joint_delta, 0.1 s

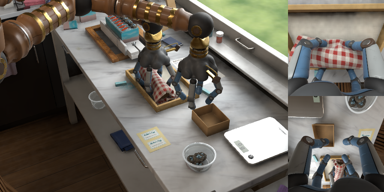R joints -45 90 96 95 91 84 -5, 728 -235 133, 0 0 -100, -71 70 1, 68, tips 0 -44 179, 44 0 179, 0 43 179, -44 0 179. L joints 26 81 -101 91 -100 79 22, 701 45 26, 0 0 -100, 71 -70 0, 86, tips 0 53 179, 53 1 179, 0 -53 179, -53 0 179. Torso joints 392. Base. Camera 134 -1141 965, 32 73 -61, 90 -43 -4

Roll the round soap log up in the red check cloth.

R500500500500500500500499t500500499i500500500m500500500r500500500 L500500500499500500500502t500500500i502499500m500499500r498501500 B500500500
